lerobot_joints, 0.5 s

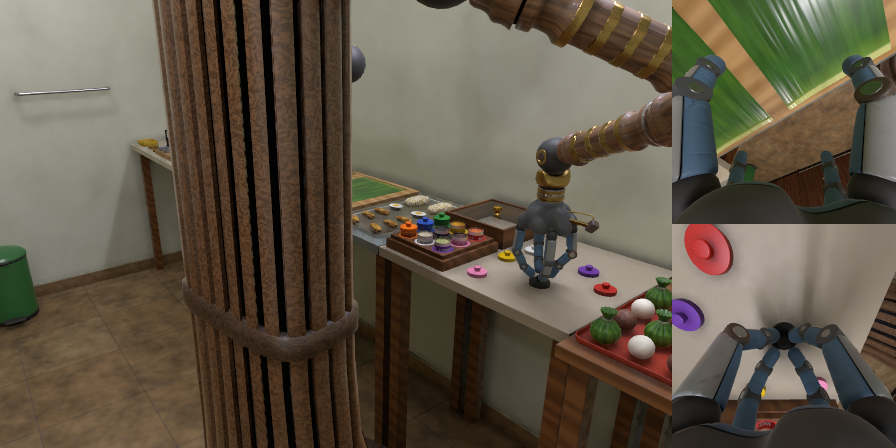R joints 63 70 -126 111 55 -67 -63, 504 -279 38, 0 0 -100, -57 82 0, 26, tips 0 -23 179, 23 0 179, 0 22 179, -22 0 178. L joints 9 67 87 67 -67 -84 13, 617 736 164, 0 0 -100, 0 -100 0, 195, tips 0 110 179, 110 0 179, 0 -110 179, -110 0 179. Torso joints 526. Base. Camera -667 -752 581, 67 67 -34, 70 -71 -2
{"right_j1.pos": 62.7, "right_j2.pos": 70.0, "right_j3.pos": -126.3, "right_j4.pos": 111.3, "right_j5.pos": 55.4, "right_j6.pos": -66.7, "right_j7.pos": -62.5, "right_grip.pos": 13, "right_thumb_x.pos": 0.0, "right_thumb_y.pos": -22.7, "right_thumb_z.pos": 179.0, "right_index_x.pos": 22.6, "right_index_y.pos": 0.0, "right_index_z.pos": 179.1, "right_middle_x.pos": -0.1, "right_middle_y.pos": 22.4, "right_middle_z.pos": 178.5, "right_ring_x.pos": -22.2, "right_ring_y.pos": -0.3, "right_ring_z.pos": 178.4, "left_j1.pos": 9.0, "left_j2.pos": 66.6, "left_j3.pos": 86.5, "left_j4.pos": 67.2, "left_j5.pos": -66.9, "left_j6.pos": -84.0, "left_j7.pos": 13.3, "left_grip.pos": 100, "left_thumb_x.pos": 0.0, "left_thumb_y.pos": 109.8, "left_thumb_z.pos": 178.8, "left_index_x.pos": 109.9, "left_index_y.pos": 0.0, "left_index_z.pos": 178.8, "left_middle_x.pos": 0.0, "left_middle_y.pos": -109.8, "left_middle_z.pos": 178.8, "left_ring_x.pos": -109.8, "left_ring_y.pos": 0.0, "left_ring_z.pos": 178.8, "t1.pos": 525.9, "forward.pos": 0.0, "left.pos": 0.0, "turn_left.pos": 0.0}

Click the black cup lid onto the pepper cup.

{"right_j1.pos": 62.6, "right_j2.pos": 69.2, "right_j3.pos": -126.9, "right_j4.pos": 110.2, "right_j5.pos": 54.6, "right_j6.pos": -66.0, "right_j7.pos": -62.8, "right_grip.pos": 7, "right_thumb_x.pos": 0.0, "right_thumb_y.pos": -15.4, "right_thumb_z.pos": 179.1, "right_index_x.pos": 14.6, "right_index_y.pos": 0.0, "right_index_z.pos": 179.3, "right_middle_x.pos": -0.1, "right_middle_y.pos": 15.3, "right_middle_z.pos": 179.4, "right_ring_x.pos": -15.0, "right_ring_y.pos": -0.3, "right_ring_z.pos": 179.3, "left_j1.pos": 9.0, "left_j2.pos": 66.6, "left_j3.pos": 86.5, "left_j4.pos": 67.2, "left_j5.pos": -66.9, "left_j6.pos": -84.0, "left_j7.pos": 13.3, "left_grip.pos": 100, "left_thumb_x.pos": 0.0, "left_thumb_y.pos": 109.8, "left_thumb_z.pos": 178.8, "left_index_x.pos": 109.9, "left_index_y.pos": 0.0, "left_index_z.pos": 178.8, "left_middle_x.pos": 0.0, "left_middle_y.pos": -109.9, "left_middle_z.pos": 178.8, "left_ring_x.pos": -109.9, "left_ring_y.pos": 0.0, "left_ring_z.pos": 178.8, "t1.pos": 525.9, "forward.pos": 0.0, "left.pos": 0.0, "turn_left.pos": 0.0}
